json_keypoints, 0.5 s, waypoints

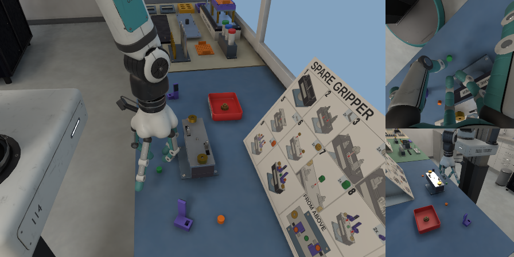R 303 221 66, 0 0 -100, 100 0 0, 24, tips 0 -20 146, 112 -36 129, 12 16 146, -12 16 146, -112 -36 130. Camera 364 -261 548, 4 77 -64, 100 -6 0
{"arm": {"points": [302.6, 221.5, 185.8, 280.9, 221.0, 65.7, 324.7, 221.1, 65.8], "thumb": [0.0, -19.8, 146.5], "index": [112.2, -36.4, 129.5], "middle": [11.8, 16.1, 146.0], "ring": [-11.8, 16.2, 146.0], "little": [-112.0, -36.3, 130.0]}}

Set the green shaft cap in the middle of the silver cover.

{"arm": {"points": [300.5, 221.2, 135.2, 278.4, 220.0, 15.2, 322.3, 223.6, 15.2], "thumb": [0.0, -20.5, 146.7], "index": [111.9, -36.1, 129.9], "middle": [11.9, 16.4, 146.2], "ring": [-12.0, 16.5, 146.1], "little": [-113.1, -36.6, 129.2]}}
